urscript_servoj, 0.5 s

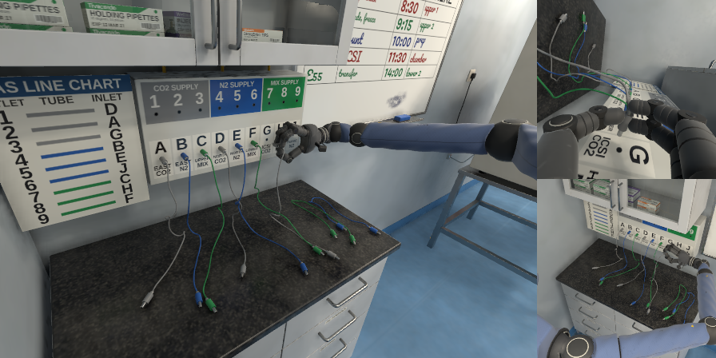R joints 89 59 -101 75 6 60 79, 958 -340 299, 23 97 -8, -10 11 99, 4, tips 0 -14 158, 15 12 160, -15 13 160. Torso joints 685. Base. Camera 366 320 644, 61 -64 -47, -70 -71 7
servoj([1.5452, 1.0268, -1.7617, 1.3119, 0.1108, 1.0460, 1.3752])
rq_move(248)
set_thumb([0.000, -0.014, 0.158])
set_index([0.015, 0.012, 0.160])
set_middle([-0.015, 0.013, 0.160])
set_torso([0.685])
set_base([0.000, 0.000, 0.0000])

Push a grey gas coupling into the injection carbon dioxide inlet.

servoj([1.5358, 1.0033, -1.7492, 1.2702, 0.1113, 1.0558, 1.3770])
rq_move(255)
set_thumb([0.000, -0.001, 0.150])
set_index([0.015, 0.002, 0.154])
set_middle([-0.015, 0.000, 0.153])
set_base([0.000, 0.000, 0.0010])
